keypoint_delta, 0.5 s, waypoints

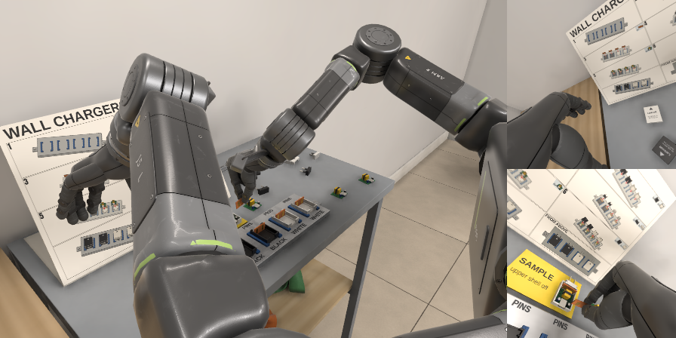R -11 449 698, 1 99 11, -68 -8 73, 0, tips 15 39 125, 17 52 126, 6 44 67, -10 41 59, -22 41 54. L -174 316 424, 0 100 0, 91 0 -42, 96, tips 15 12 123, 21 -106 124, 4 -106 125, -13 -107 122, -28 -104 102. Base. Camera 525, 1 48 88, 100 -3 0

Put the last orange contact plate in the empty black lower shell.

R492508401502500504503500505t500507498i501494498m500500500r500500501l500500500 L500501499 B500500500
